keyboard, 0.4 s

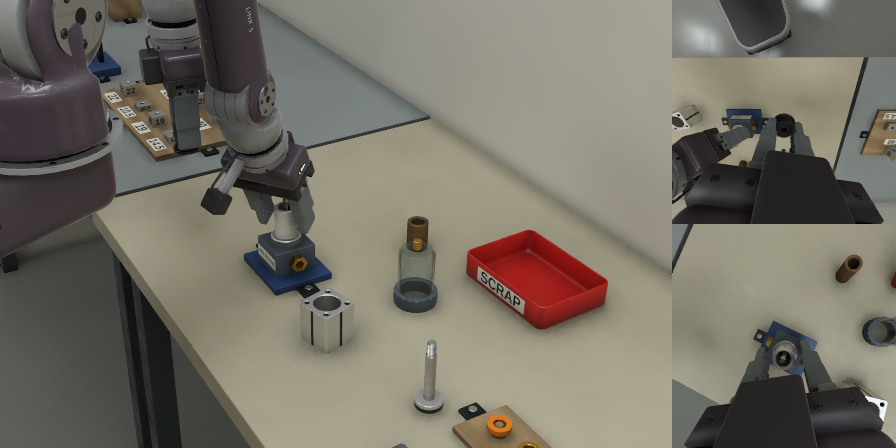R -65 655 1124, 18 91 38, 91 0 -42, 46. L -191 570 1185, 2 100 1, -32 0 95, 23. Base. Camera 1587, 0 51 86, 100 0 0

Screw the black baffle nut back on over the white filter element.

R> a1 r35 s6 L> d1 x23
